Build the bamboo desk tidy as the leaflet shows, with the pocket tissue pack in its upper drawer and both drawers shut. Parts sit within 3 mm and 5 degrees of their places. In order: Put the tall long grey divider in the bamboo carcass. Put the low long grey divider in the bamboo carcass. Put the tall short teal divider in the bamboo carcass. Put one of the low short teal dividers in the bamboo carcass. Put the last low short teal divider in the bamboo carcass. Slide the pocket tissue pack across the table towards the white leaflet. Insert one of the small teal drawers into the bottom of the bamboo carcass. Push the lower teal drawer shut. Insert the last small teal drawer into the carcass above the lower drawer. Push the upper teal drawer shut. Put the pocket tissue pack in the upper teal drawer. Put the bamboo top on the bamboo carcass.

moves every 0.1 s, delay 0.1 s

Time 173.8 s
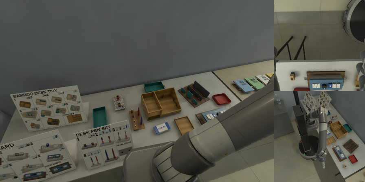C550 R684647277500600500402500482152t500408676i530590678m500590678r470590678e592547295 E490550

hold
E505500
E519501
E539501
E562502
E586503
E608504
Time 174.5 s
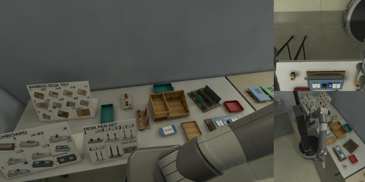C550 R689647252500600500400500496152t500408676i530590678m500590678r470590678e600546281 E498550

E628505
E645505
E660506
E671506
E678506
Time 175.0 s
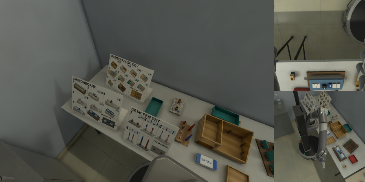C552 R666647140500600500415500553152t500408676i530590678m500590678r470590678e610546216 E533552

E681506
E681507
E677507
E669506
E658506
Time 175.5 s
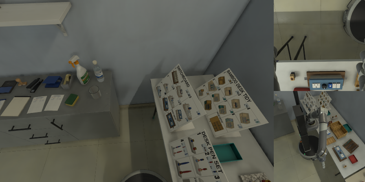C554 R516646044500600500497500600152t500408676i530590678m500590678r470590678e547546132 E589554

E643505
E625504
E605504
E582503
E558502
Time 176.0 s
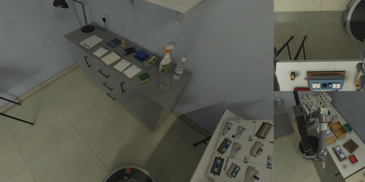C555 R366646099500600500574500567152t500408676i530590678m500590678r470590678e453545132 E638556

E533501
hold
hold
hold
hold
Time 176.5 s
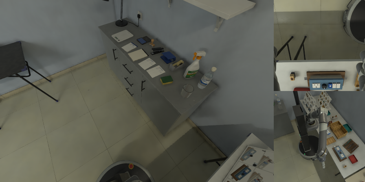C556 R341646129500600500586500551152t500408676i530590678m500590678r470590678e434545144 E650556

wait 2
E499500
E488500
E468499
E440498
E412498
E385497
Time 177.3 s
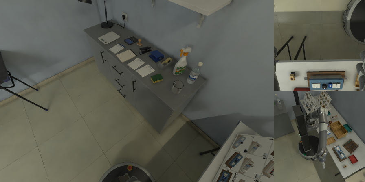C556 R360646105500600500577500564152t500408676i530590678m500590678r470590678e449545134 E641556

E363496
E346496
E335496
E331496
E333495
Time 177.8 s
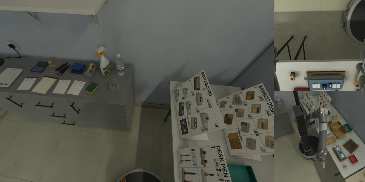C555 R474646045500600500519500598152t500408676i530590678m500590678r470590678e524545125 E601555

E341496
E355496
E375497
E400497
E428498
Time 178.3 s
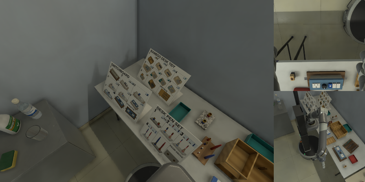C553 R632646097500600500434500575152t500408676i530590678m500590678r470590678e600546185 E549553

E458499
hold
hold
hold
hold
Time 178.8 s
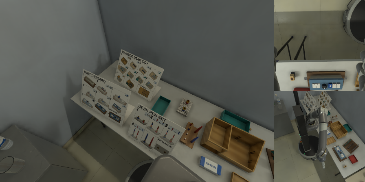C553 R656647126500600500421500561152t500408676i530590678m500590678r470590678e608546206 E538553

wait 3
B494500495
B483500485
B471501475
R497500496 B461501465
R498500498 B452502459
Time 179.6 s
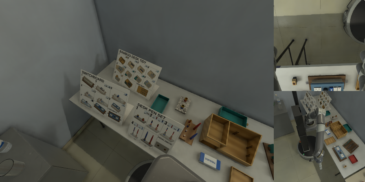C553 R656647126500600500421500561152t500408676i530590678m500590678r470590678e607546206 E538553

B445502452
B439503447
B436503444
B435503444
B438503446
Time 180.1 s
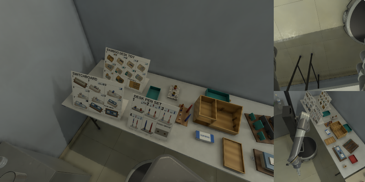C553 R656647125500600500421500561152t500408676i530590678m500590678r470590678e607546206 E538553

B441503449
B447502455
B455502462
B465501469
B476501479
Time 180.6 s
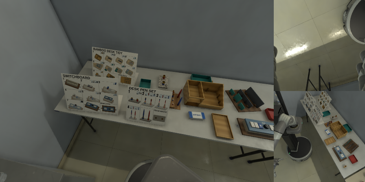C553 R656647125500600500421500561152t500408676i530590678m500590678r470590678e608546206 E538553

B487501489
R502500503 B500501495
B512500492
B523500482
B533500473
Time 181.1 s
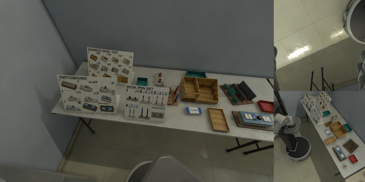C553 R656647126500600500421500561152t500408676i530590678m500590678r470590678e608546206 E538553

R499500499 B542499465
B551498457
B558498453
B562497451
B565497448
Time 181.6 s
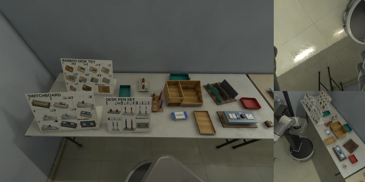C553 R656647125500600500421500561152t500408676i530590678m500590678r470590678e610546207 E538553

B566497448
R500500500 B565497449
B562497451
B556498456
B550498462
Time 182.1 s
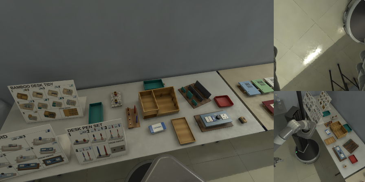C553 R656647125500600500421500561152t500408676i530590678m500590678r470590678e608546205 E538553

R500500500 B542498467
B532499475
B521499485
R500499500 B511500493
hold
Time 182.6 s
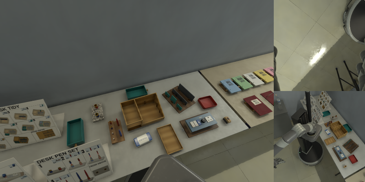C553 R656647125500600500421500561152t500408676i530590678m500590678r470590678e607546205 E538553

R500500500
hold
hold
R497501513500497500500t500501500i500499500m500499500r500499500
R494502527500494500500t500510500i500490500m500490500r500490500
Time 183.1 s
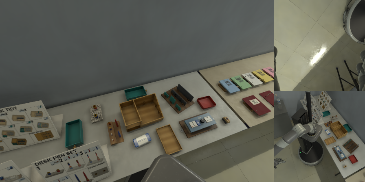C553 R656647126500600500421500561152t500408676i530590678m500590678r470590678e608546206 E538553

R491502543500490500500t500512500i500488500m500488500r500488500
R488504555500486501500t500510499i500489499m500489499r500489499
R487505561500482501500t500508499i500490499m500490499r500490499
R487505562501481501500t500507500i500489500m500489500r500489500
R487505561501480501500t500506500i500488500m500488500r500488500
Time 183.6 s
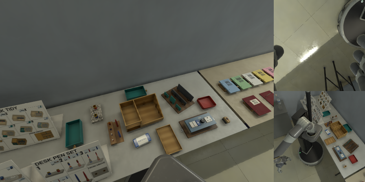C553 R651649150500600499409500542130t500421676i530575678m500575678r470575678e597535219 E538553

R487505561501478501500t500507500i500488500m500488500r500488500
R487505562501477502500t500508499i500488500m500488500r500488500
R487505562500476502500t500508499i500488500m500488500r500488500
R487505562500474501500t500509500i500488500m500488500r500488500
R487505562501473501500t500510500i500488500m500488500r500488500
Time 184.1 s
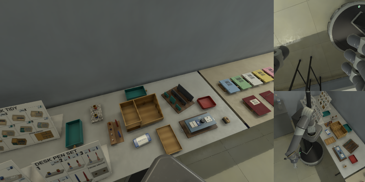C553 R644651180499600500400499505104t500430676i530558678m500558678r470558678e578525230 E538553

R487505561501473502500t500511500i500488500m500488500r500488500
R487506561500472502500t500511500i500488500m500488500r500488500
R487506562500471501500t500511500i500488500m500488500r500488500
R487505562501470501500t500510500i500488500m500488500r500488500
R487505562501470501500t500512500i500488500m500488500r500488500
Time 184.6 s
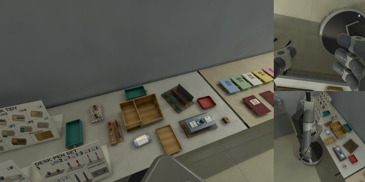C553 R636655218498600497414497449069t500446676i530538678m500538678r470538678e563522233 E538553

R487506562500469501500t500512500i500488500m500488500r500488500
R487505562500468501500t500512500i500495500m500495500r500495500
R487505562501468501500t500512500i500495500m500495500r500495500
R487506562501468501500t500512500i500496500m500496500r500496500
R487506562500468501500t500513500i500497500m500497500r500497500
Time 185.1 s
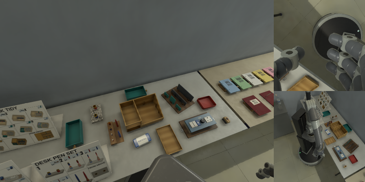C553 R630657248498600495453495412042t500460676i530525678m500525678r470525678e560522236 E538553

R487505562500468501500t500503499
R487505562501468500500t500511496i500493498m500493498r500493498
R487505562501468500500t500503500i500499500m500499500r500499500
R487506562500468500500t500511498i500495499m500495499r500495499
R488506563500468500500t500499502i500503501m500503501r500503501e517507523
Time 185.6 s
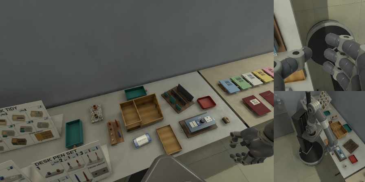C553 R622660282501600493512493401022t500474674i530519677m500519677r470519677e565523246 E538553

R487506562501468500500t500503500i500499500m500499500r500499500
R487505561501468500500t500498502i500503501m500503501r500503501
R487505562500469500500
R488506562500470500500
R488506562501470500500
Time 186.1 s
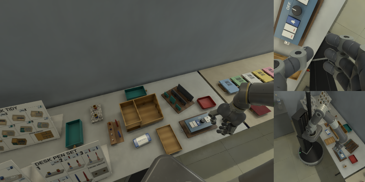C553 R614664320505600494572492431020t500477676i530520678m500520678r470520678e573528261 E538553

R487505561501471500500i500501500m500501500r500501500
R487505561501472499500
R487506562501473499500
R487506562501473500500
R488506561501475500500
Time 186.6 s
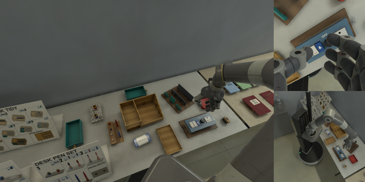C553 R606667354509600497597491479022t500476676i530521678m500521678r470521678e579538280 E538553

R488506561501476499500
R488505561501477499500
R487505561501478499500e505535534
R488506562502480499500
R489506561502482500500
